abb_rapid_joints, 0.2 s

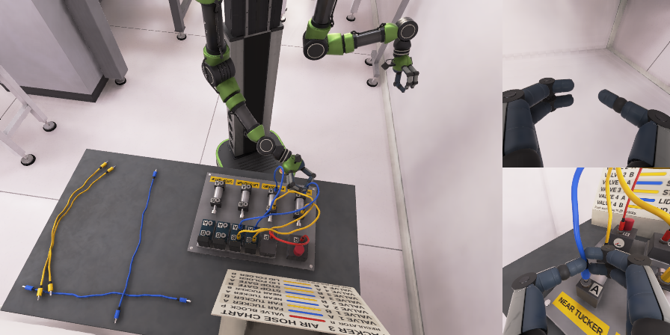R joints -16 -7 73 109 -28 -24, 576 -64 98, 98 3 -21, 5 -99 10, 0, tips 0 -8 125, 12 5 134, -12 10 131. L joints 64 -9 120 20 -99 -74, 384 480 245, 87 -17 -47, -44 21 -88, 31, tips 0 24 129, 12 -24 130, -12 -24 130. Torso joints 780. Base. Camera 923 -466 1073, -46 22 -86, 39 92 2
T_ROB_R: MoveAbsJ [-15.9,-6.6,72.6,109.3,-27.7,-24.5], vmax, fine, tool0;
T_ROB_R: g_MoveTo 0.0;
T_ROB_R: Set_thumb [0.0,-8.4,125.4];
T_ROB_R: Set_index [11.5,5.4,133.5];
T_ROB_R: Set_middle [-11.5,9.7,130.5];
T_ROB_L: MoveAbsJ [63.6,-8.8,119.6,20.2,-99.3,-73.7], vmax, fine, tool0;
T_ROB_L: g_MoveTo 30.7;
T_ROB_L: Set_thumb [0.0,24.2,129.4];
T_ROB_L: Set_index [11.5,-23.5,130.2];
T_ROB_L: Set_middle [-11.5,-23.5,130.2];
Set_torso [780.3];
Set_base [0.0,0.0,0.0];

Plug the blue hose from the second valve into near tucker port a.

T_ROB_R: MoveAbsJ [-15.7,-6.2,71.7,109.8,-28.0,-25.2], vmax, fine, tool0;
T_ROB_R: Set_thumb [0.0,1.7,119.2];
T_ROB_R: Set_index [11.5,-9.0,122.7];
T_ROB_R: Set_middle [-11.5,-2.1,124.0];
T_ROB_L: g_MoveTo 31.1;
T_ROB_L: Set_thumb [0.0,24.4,129.5];
T_ROB_L: Set_index [11.5,-23.8,130.3];
T_ROB_L: Set_middle [-11.5,-23.8,130.3];
Set_base [0.1,-0.2,0.0];
